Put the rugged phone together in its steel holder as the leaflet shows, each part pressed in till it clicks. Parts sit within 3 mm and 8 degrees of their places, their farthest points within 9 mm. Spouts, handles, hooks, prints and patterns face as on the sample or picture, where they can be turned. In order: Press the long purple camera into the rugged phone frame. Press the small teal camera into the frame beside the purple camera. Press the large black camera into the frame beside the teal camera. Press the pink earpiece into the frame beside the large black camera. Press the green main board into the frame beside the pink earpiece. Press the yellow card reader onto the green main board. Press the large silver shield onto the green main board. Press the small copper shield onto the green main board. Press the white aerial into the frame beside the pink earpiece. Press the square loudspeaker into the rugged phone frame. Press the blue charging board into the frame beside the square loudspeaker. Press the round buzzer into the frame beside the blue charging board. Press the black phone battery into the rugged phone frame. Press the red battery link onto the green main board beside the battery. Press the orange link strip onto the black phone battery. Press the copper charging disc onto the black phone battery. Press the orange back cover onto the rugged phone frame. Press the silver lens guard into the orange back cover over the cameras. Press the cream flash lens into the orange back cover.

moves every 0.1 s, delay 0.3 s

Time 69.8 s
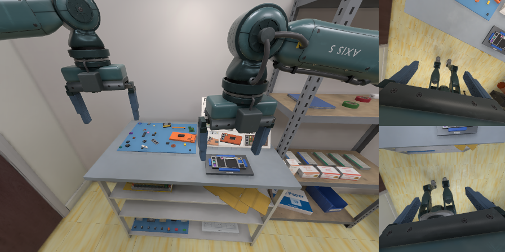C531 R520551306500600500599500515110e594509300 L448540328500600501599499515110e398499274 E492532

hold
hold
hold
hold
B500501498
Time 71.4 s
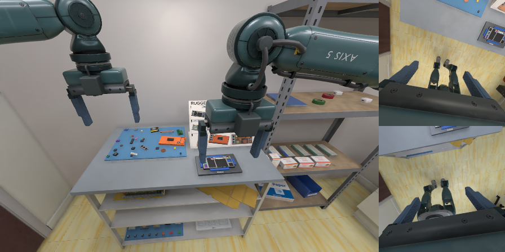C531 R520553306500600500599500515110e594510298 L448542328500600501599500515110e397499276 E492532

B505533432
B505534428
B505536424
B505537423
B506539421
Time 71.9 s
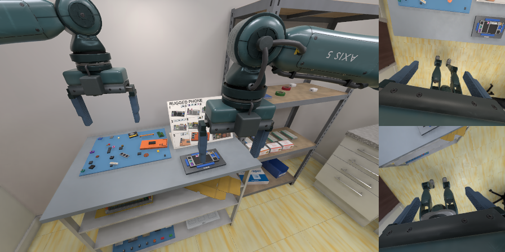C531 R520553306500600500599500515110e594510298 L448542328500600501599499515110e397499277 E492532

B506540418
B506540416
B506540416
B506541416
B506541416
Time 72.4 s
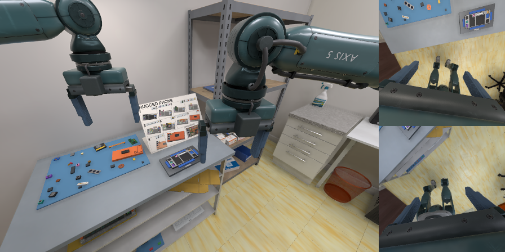C531 R520553306500600500599500515110e594510297 L448542328500600501599499515110e397499277 E492532

B506540416
B507540417
B506539419
B506538421
B505537422
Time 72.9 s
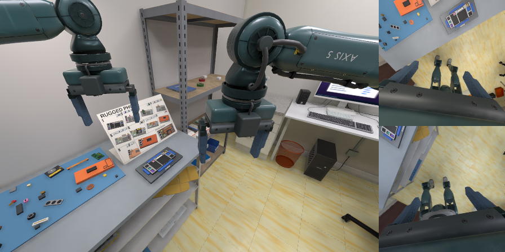C531 R520553306500600500599500515110e594510298 L448542328500600501599499515110e397499277 E492532

B505536425
B505534429
B505533433
B504531437
B503528442
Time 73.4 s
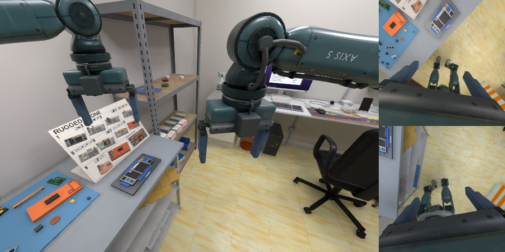C531 R520553306500600500599500515110e594510298 L448542328500600501599500515110e397499276 E492532

B503525447
B503523452
B502521457
B502518463
B502515470
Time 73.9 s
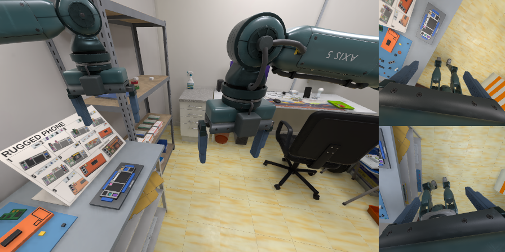C531 R520553306500600500599500515110e594510299 L448542328500600501599500515110e397499276 E492532

B501512476
B500509482
B500505488
B500502494
hold
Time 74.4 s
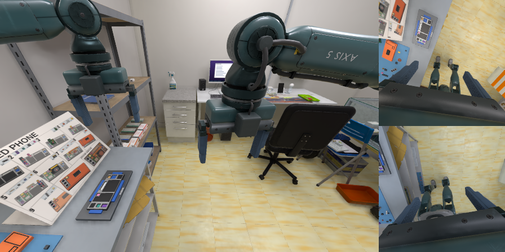C531 R520553306500600500599500515110e594510300 L448542328500600501599499515110e397499274 E492532

hold
hold
hold
E512502
E536506
E569512
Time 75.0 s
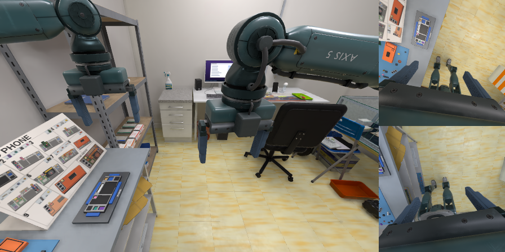C531 R520553306500600500599500515110e594510300 L448542328500600501599499515110e397499274 E492532

E603517
E630522
E646525
E649525
E640524
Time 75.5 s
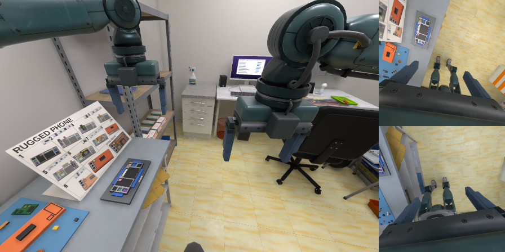C534 R542552297500600500599500485110e611509270 L479540339501600501599499486110e415498302 E509535

E620520
E589515
E553509
hold
hold
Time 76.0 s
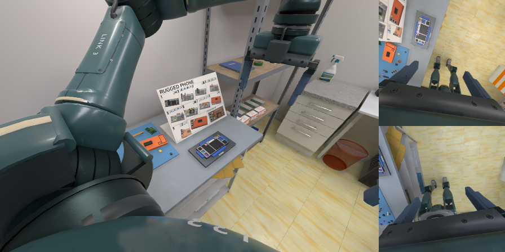C541 R577549252500600500564500423110e610506187 L557538325501600500565499424110e485496340 E551542

hold
hold
hold
hold
hold
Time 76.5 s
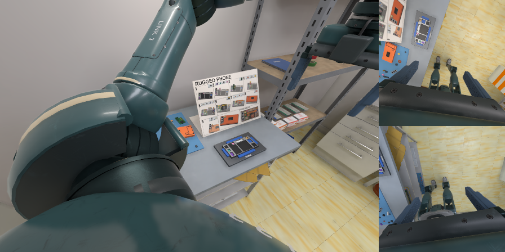C542 R579549242500600500554500416110e604506173 L569537317501600500554499416110e499495341 E558543

L500501501
L499504502498499500500
L497508504496497500500
L495512507494496499500e493516513
L494515509492495499500e490522517
L492519511491493499500e487526519
L490523513490492499500e482529520
L487525515489490499500e477533520
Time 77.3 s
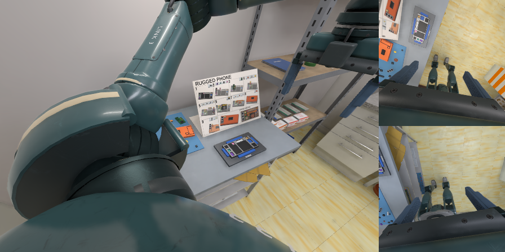C542 R579549242500600500554500416110e604506173 L568542319502600492558492419110e496501346 E558543

L483528518488488499500e472535519
L480530519487486499500e467536517
L476531521488484499500e463537514
L472532522489482500500e456539511
L467533524490480501500e452536506
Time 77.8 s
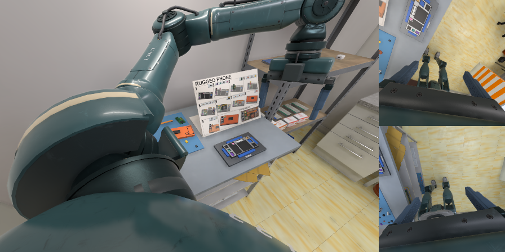C542 R579549242500600500554500416110e604506172 L560556328508596473572476435110e483518356 E558543

L463533524491478502500e448529500
L458531524493478503500e444523495
Re499500500 L454529524495477503500e444518489
L451525523498477504500e444508483
L448523521500478506500e446500480
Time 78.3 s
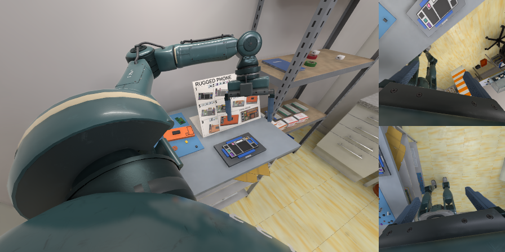C542 R579549242500600500554500416110e604506172 L542573340519590461590468471110e458535358 E558543

L447519520501478507500e450495477
Re500499499 L446515518503479508500e454487474
L446510515505480509500e460479472
L447505513506482511500e465474472
L450500511507484511500e471470472
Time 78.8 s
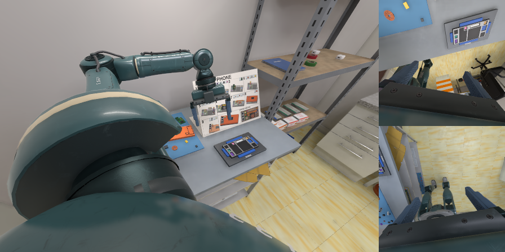C542 R579549242500600500554500416110e603505172 L516584351525592470597477510110e430535346 E558543

L456498509508486510500e479470474
L461496507508488510500e484468475
L466494505507490509500e490469478
L470493504506492509500e494472481
L476493503506494507500e498475484
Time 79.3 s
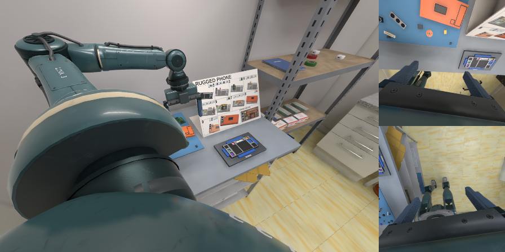C542 R579549242500600500554500416110e603505172 L491584356514598488593491535110e416519332 E558543

L481494503505496506500e499480487
L486494502504497505500e500484490
L491496501503498504500e501489494
L495498500
hold
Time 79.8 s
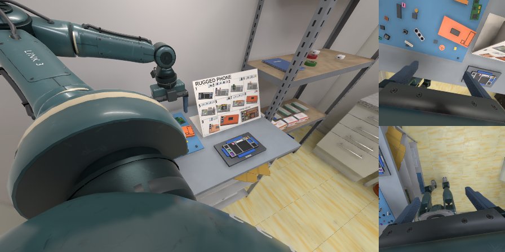C542 R579549242500600500554500416110e603505172 L479581358502600499590499544110e414507324 E558543

hold
L494500505500500500460
L487500510500500500460
L474501518500500500460
L462502524500500500460
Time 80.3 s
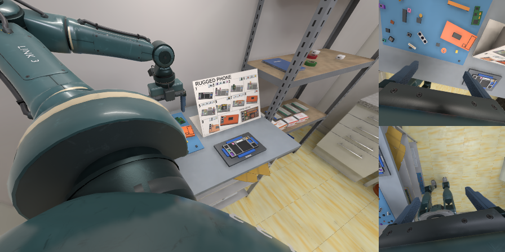C542 R579549242500600500554500416110e603505172 L477580358500600500589500545104e414506322 E558543

L450504527500500500460
L441506526500500500460
L435510521500500500466
L434513513
L434518503
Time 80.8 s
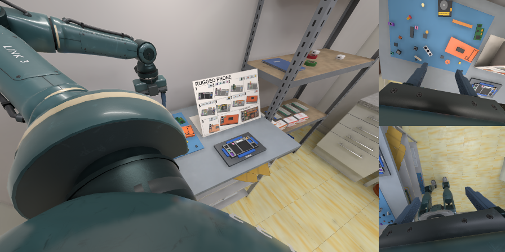C542 R579549242500600500554500416110e603505172 L456582370500600500589500545059e410505315 E558543

L435522493
L439526484e487509475
L443529478e487511474
L447534473e488512475
L453538470e490512478
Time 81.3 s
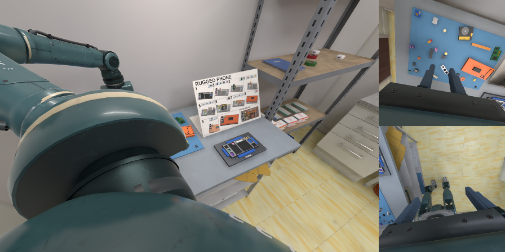C542 R579549242500600500554500416110e603505172 L422592370501600500589499545034e404507304 E558543

L460543470e492513484
L468546472e498505499
L477543479e502501511
L486537486
L493527494
